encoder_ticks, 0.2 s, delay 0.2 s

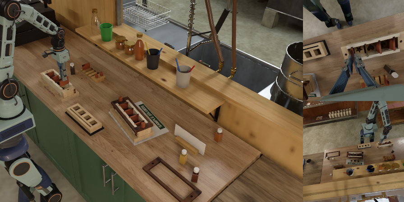R joints -13 13 4 122 -2 45 19, 400 111 1044, 0 -1 -100, 0 100 -1, 7. Torso joints 432. Base. Camera -349 -1344 2103, 57 55 -61, 72 -69 4
1896,2201,2094,3436,2025,2557,2259,7,432,0,0,2048

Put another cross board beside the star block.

1895,2211,2094,3443,2024,2541,2261,0,432,0,0,2048
